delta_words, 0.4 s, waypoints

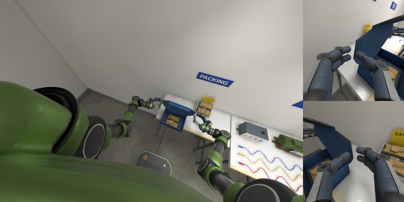R 387 806 360, -31 18 93, 95 0 32, 14, tips 0 -16 145, 12 15 147, -12 15 147. L 88 807 503, 92 17 36, 37 0 -93, 8, tips 0 12 144, 12 -14 146, -12 -13 146. Base. Camera 964, 0 84 54, 100 0 0

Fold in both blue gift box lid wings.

R left 3 away 5 tipaway 1 ccw 1 open 1t500500500i500500500m500500500 L left 1 tipaway 0 open 6t500504502i500499501m500498501 B500500500
